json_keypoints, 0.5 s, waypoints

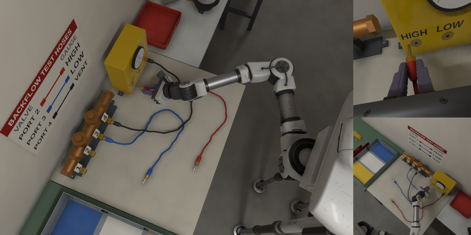R 895 -64 76, 82 9 -57, 11 -99 0, 16. Camera 527 421 1279, 15 -33 -93, -89 -46 3
{"arm": {"points": [796.2, -74.9, 144.3, 892.7, -46.3, 76.5, 896.6, -82.1, 76.5]}}

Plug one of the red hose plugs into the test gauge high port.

{"arm": {"points": [808.9, -87.2, 123.8, 906.2, -66.4, 56.0, 908.4, -86.4, 56.0]}}
